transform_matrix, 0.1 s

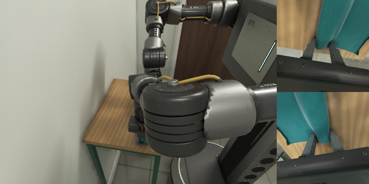R 457 -42 13, 0 0 -100, 99 -15 0, 37. L 488 138 14, -1 0 -100, -99 15 1, 37. Base. Camera 489 521 589, 4 -77 -63, -100 -5 0
right matrix: 0.149 0.989 -0.004 0.457 0.989 -0.149 -0.003 -0.042 -0.004 -0.003 -1.000 0.013; gripper: 0.037
left matrix: -0.153 -0.988 -0.006 0.488 -0.988 0.153 0.000 0.138 0.001 0.006 -1.000 0.014; gripper: 0.037
base: 0.000 0.000 0.000

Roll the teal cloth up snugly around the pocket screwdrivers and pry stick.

right matrix: 0.150 0.989 -0.001 0.457 0.989 -0.150 -0.003 -0.042 -0.003 -0.001 -1.000 0.013; gripper: 0.034
left matrix: -0.152 -0.988 0.002 0.488 -0.988 0.152 -0.002 0.138 0.002 -0.002 -1.000 0.012; gripper: 0.034
